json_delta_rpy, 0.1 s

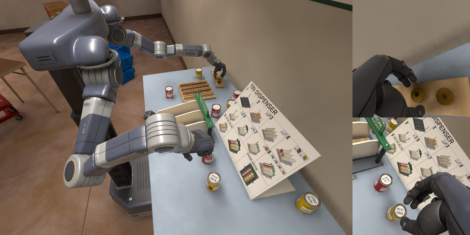R 334 -439 242, 0 0 -100, 86 50 0, 21, tips 15 29 124, 24 65 126, 7 65 126, -10 40 66, -22 39 60. L 714 307 44, 0 0 -100, -96 -27 0, 41, tips 15 -19 125, 23 -76 126, 6 -75 126, -10 -40 66, -21 -39 60. Base. Camera 247 -748 720, 9 71 -69, 98 -17 -5

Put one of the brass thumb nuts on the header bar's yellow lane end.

{"left": {"position": {"x": -0.1, "y": -0.2, "z": -2.6}, "grip": 0.35, "thumb": {"thumb_x": 0.0, "thumb_y": -1.1, "thumb_z": 0.0}, "index": {"index_x": 0.0, "index_y": 1.6, "index_z": 0.0}, "middle": {"middle_x": 0.0, "middle_y": 1.9, "middle_z": 0.0}}}
